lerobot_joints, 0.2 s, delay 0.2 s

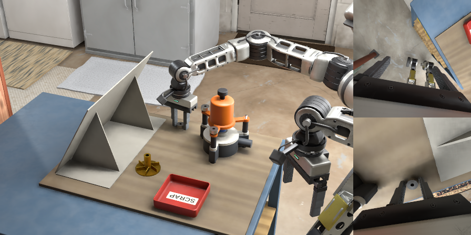R joints 100 60 -111 68 -81 80 -32, 499 -460 27, 0 0 -100, 62 -78 0, 36. L joints 128 44 -108 96 117 -97 49, 434 213 233, 0 0 -100, 0 -100 0, 110. Torso joints 349. Base. Camera 949 946 963, -25 -81 -52, -95 30 -1
{"right_j1.pos": 99.7, "right_j2.pos": 59.8, "right_j3.pos": -111.4, "right_j4.pos": 67.7, "right_j5.pos": -80.6, "right_j6.pos": 79.9, "right_j7.pos": -32.2, "right_grip.pos": 33, "left_j1.pos": 128.2, "left_j2.pos": 44.0, "left_j3.pos": -108.2, "left_j4.pos": 95.5, "left_j5.pos": 117.5, "left_j6.pos": -96.8, "left_j7.pos": 48.9, "left_grip.pos": 100, "t1.pos": 349.0, "forward.pos": 0.0, "left.pos": 0.0, "turn_left.pos": 0.0}

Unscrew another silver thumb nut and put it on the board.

{"right_j1.pos": 100.9, "right_j2.pos": 60.2, "right_j3.pos": -111.1, "right_j4.pos": 68.4, "right_j5.pos": -80.8, "right_j6.pos": 81.3, "right_j7.pos": -31.7, "right_grip.pos": 33, "left_j1.pos": 128.2, "left_j2.pos": 44.0, "left_j3.pos": -108.2, "left_j4.pos": 95.6, "left_j5.pos": 117.5, "left_j6.pos": -96.8, "left_j7.pos": 48.9, "left_grip.pos": 100, "t1.pos": 349.0, "forward.pos": -0.3, "left.pos": 0.0, "turn_left.pos": 0.0}
